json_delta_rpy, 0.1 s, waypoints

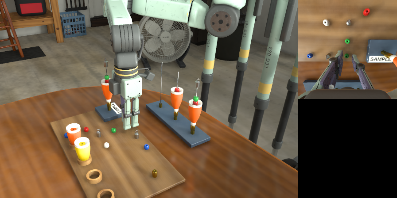R 642 39 798, 0 -1 -100, -10 -99 1, 25. Base. Camera 1004 630 1258, -52 -70 -49, -80 59 1

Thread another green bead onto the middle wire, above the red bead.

{"arm": {"position": {"x": 0.3, "y": 0.3, "z": -5.9}, "rotation": {"roll": 0.3, "pitch": -0.1, "yaw": 0.2}, "grip": 0.20}, "base": {"forward": -0.6, "left": -0.2, "turn_left": 0.0}}
